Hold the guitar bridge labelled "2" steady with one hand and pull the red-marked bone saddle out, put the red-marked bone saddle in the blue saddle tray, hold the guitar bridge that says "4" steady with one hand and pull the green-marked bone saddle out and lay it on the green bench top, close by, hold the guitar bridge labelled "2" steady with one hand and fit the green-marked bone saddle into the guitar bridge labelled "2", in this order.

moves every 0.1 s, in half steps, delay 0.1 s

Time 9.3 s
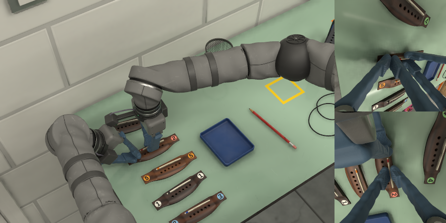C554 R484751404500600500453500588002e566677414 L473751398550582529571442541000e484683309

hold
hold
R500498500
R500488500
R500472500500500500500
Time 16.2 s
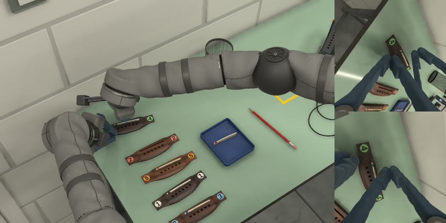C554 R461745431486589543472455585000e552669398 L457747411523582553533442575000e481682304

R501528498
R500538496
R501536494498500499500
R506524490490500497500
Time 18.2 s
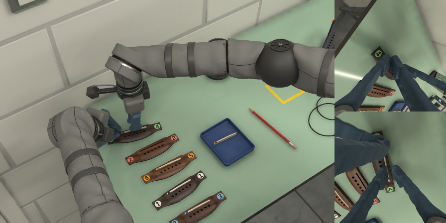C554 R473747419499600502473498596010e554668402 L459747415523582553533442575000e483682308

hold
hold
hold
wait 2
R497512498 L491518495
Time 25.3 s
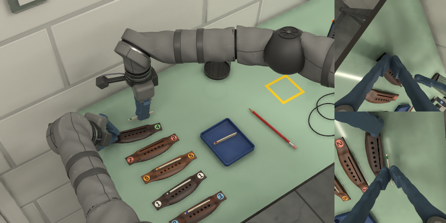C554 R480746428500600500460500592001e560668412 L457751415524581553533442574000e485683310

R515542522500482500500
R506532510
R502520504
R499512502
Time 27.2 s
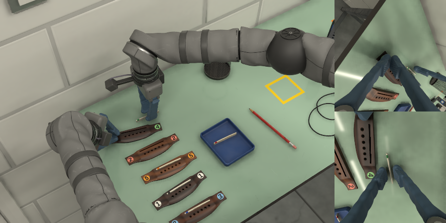C554 R481749431500600500453500588013e562669413 L458749414525582552536442573000e484682310

L534472457500542500500
L543480446500544500500
L549488441500546500500
L552498440498546499500
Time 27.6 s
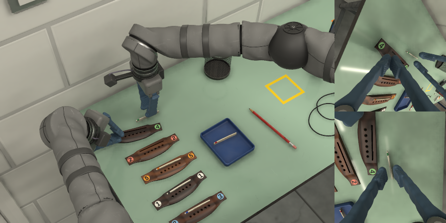C554 R481746431500600500453500588013e562668414 L463744408535582545551443564000e481681305

L549506441498546499500
L541514450498546499500
L530518460499544497500
L520514477499532497500
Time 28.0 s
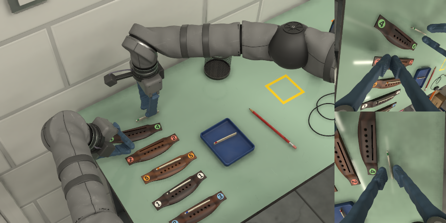C554 R481746431500600500453500588013e562668414 L471745399545582535566443549000e480682304

hold
L505502496
hold
hold
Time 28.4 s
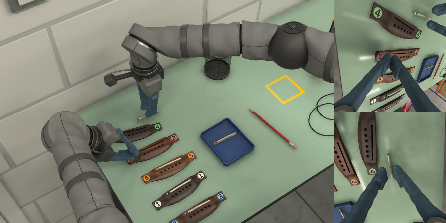C554 R481746431500600500453500588013e562668414 L473747397550582529570442542000e482682306

hold
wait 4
R497518498 L499516502500502500500
R493534496500498500500 L498532503
R493540496 L500540504500504500500
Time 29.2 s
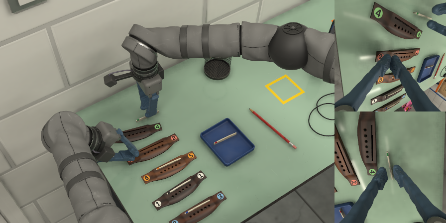C554 R481748431500600500453500588013e561669413 L472749397550582529570442541000e483682308

R495534497 L501536503
R498522499 L500524500
L500518500499500502500
hold
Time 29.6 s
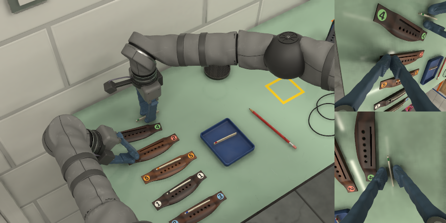C554 R480753430500600500452500588013e560671410 L472751397550581529571442540000e485683310

R499502502
L501516498
hold
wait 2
R497496501
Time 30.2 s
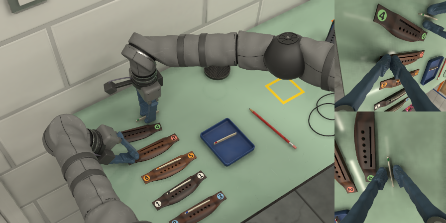C554 R480753430500600500452500588013e560671410 L472751397550582529571442541000e485683310

R497494501
R497498501 L501516498
R499504502
R499508502
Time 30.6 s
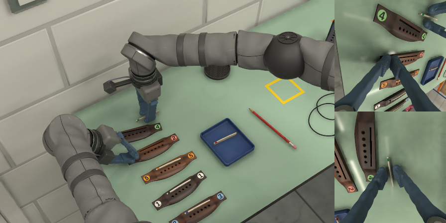C554 R480752430500600500452500588013e559670409 L472751397550582529571442541000e485683310

hold
hold
hold
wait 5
R499502502500500500487
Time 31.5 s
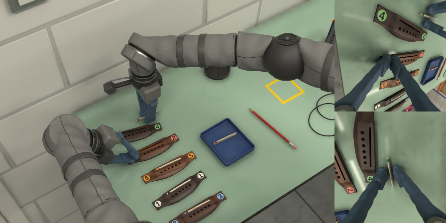C554 R480753431500600500452500588013e559671409 L472751397550582529571442540000e485683310

hold
hold
hold
hold
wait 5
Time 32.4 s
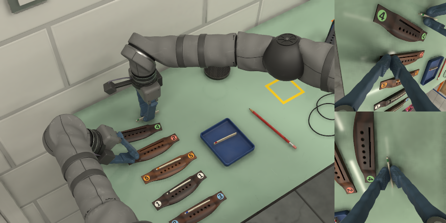C554 R480753431500600500452500588002e559671409 L472751397550582529571442540000e485683310

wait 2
R497486501
R498472499
R500458488
R504454470499502502500
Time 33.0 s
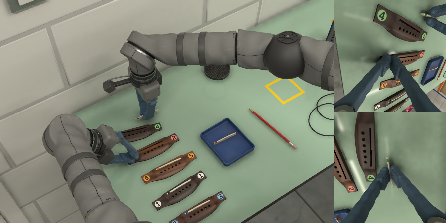C554 R480749430500600500452500588002e560669411 L472751397550582529571442540000e485683310

R508458440
R512468412496502502500
R514484392
R515502388496502502500
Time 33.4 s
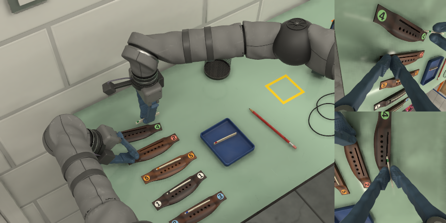C554 R481744418498600500453499588002e566667418 L472751397550582529571442540000e485683310

R513518403
R509530429496502502500
R505534459
R500532479
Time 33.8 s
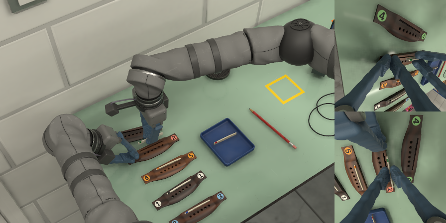C554 R483747405497600499454500589002e567671419 L472751397550582529571442540000e485683310

R500522493
hold
hold
hold
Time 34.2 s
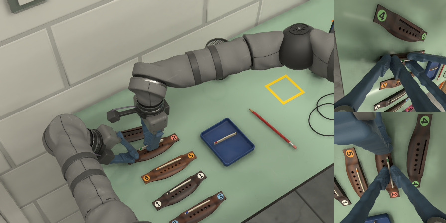C554 R483750404496600498454500589002e567673418 L472751397550582529571442540000e485683310

hold
R499502502
R498504503
R498506503
R499508502
R501506503
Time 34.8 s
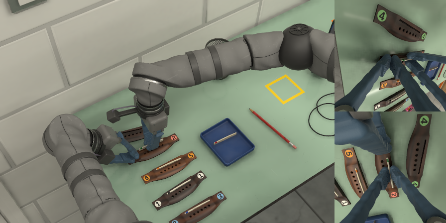C554 R483750405497600498454500589001e567673418 L472751397550582529571442540000e485683310

R504504505
R504504505501498498500
R502504504503498495500
R501508503
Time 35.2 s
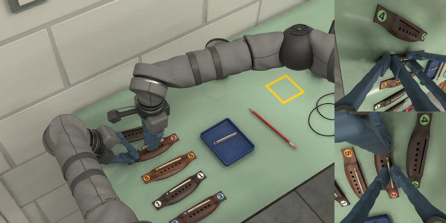C554 R484751405497600498453500589002e567673418 L472751397550582529571442541000e485683310

R501510503503500495500
hold
R499508502
R497506501
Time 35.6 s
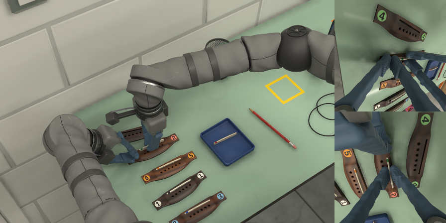C554 R484751405499600500454500589002e566672416 L472751397550582529571442541000e485683310

R497504501
hold
hold
R499504502
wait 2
R499498502
R499492502
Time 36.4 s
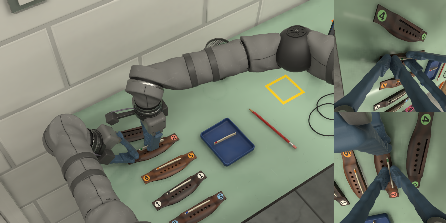C554 R484751405499600500454500589002e566672416 L472751398550582529571442541000e485683310

R499488502
R498486499
R500492496
R502498492
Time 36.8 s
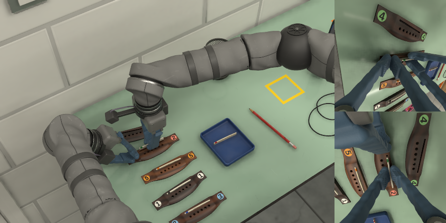C554 R484749405499600500453500588002e566671417 L472751398550582529571442541000e485683310

R504508493501500498500
R503512495
R501514498
hold
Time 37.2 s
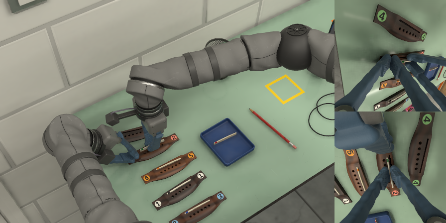C554 R484750404500600500453500588002e566672417 L472751398550582529571442541000e485683310

hold
hold
R498498499
R497492501
R495492504498500503500
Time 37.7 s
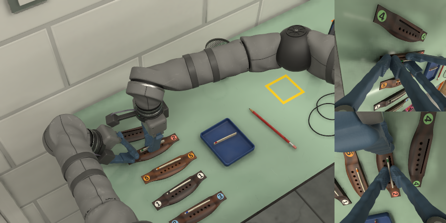C554 R484751404500600500453500588002e566672416 L472751398550582529571442541000e485683310

R493494508496500507500
R494498506496500507500
hold
R499502502
